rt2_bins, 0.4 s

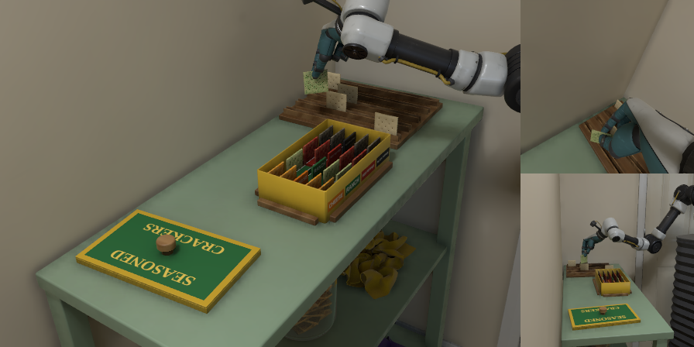R 510 -473 138, 39 -8 -92, 1 -100 9, 0, tips 15 37 124, 17 53 125, 6 45 63, -10 42 56, -22 41 51. Base. Camera 483 716 589, 11 -86 -50, -99 -10 -5

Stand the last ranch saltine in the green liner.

0 131 180 128 127 134 182 255 128 128 128 128 128 128 128 128 128 128 128 128 128 128 128 128 128 128
